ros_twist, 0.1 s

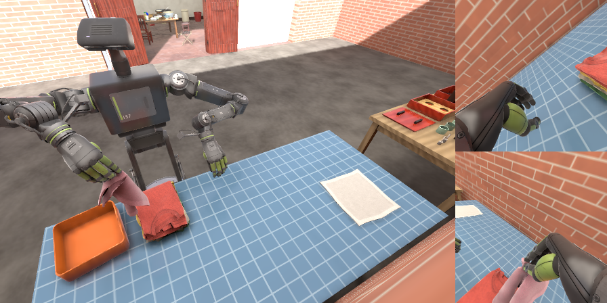R 516 -105 1165, 5 38 -93, 94 30 18, 0, tips 16 37 125, 21 52 126, 3 49 124, -13 47 121, -28 49 109. L 448 220 932, 17 1 -99, -98 -2 -17, 26, tips 15 -26 124, 21 -67 125, 4 -68 125, -13 -68 121, -28 -70 109. Base. Camera 1016 8 1607, -66 33 -68, 44 90 0

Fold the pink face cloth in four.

right_twist: {linear: {x: 0.000, y: 0.000, z: 0.000}, angular: {x: 0.00, y: 0.00, z: 0.00}}
right_gripper: {position: 0.000}
right_thumb: {thumb_x: 0.000, thumb_y: 0.000, thumb_z: 0.000}
right_index: {index_x: 0.000, index_y: 0.000, index_z: 0.000}
right_middle: {middle_x: 0.000, middle_y: 0.000, middle_z: 0.000}
right_ring: {ring_x: 0.000, ring_y: 0.000, ring_z: 0.000}
right_little: {little_x: 0.000, little_y: 0.000, little_z: 0.000}
left_twist: {linear: {x: 0.000, y: 0.000, z: 0.000}, angular: {x: 0.00, y: 0.00, z: 0.00}}
left_gripper: {position: 0.026}
left_thumb: {thumb_x: 0.000, thumb_y: 0.000, thumb_z: 0.000}
left_index: {index_x: 0.000, index_y: 0.000, index_z: 0.000}
left_middle: {middle_x: 0.000, middle_y: 0.000, middle_z: 0.000}
left_ring: {ring_x: 0.000, ring_y: 0.000, ring_z: 0.000}
left_little: {little_x: 0.000, little_y: 0.000, little_z: 0.000}
cmd_vel: {linear: {x: 0.004, y: 0.279}, angular: {z: 0.00}}
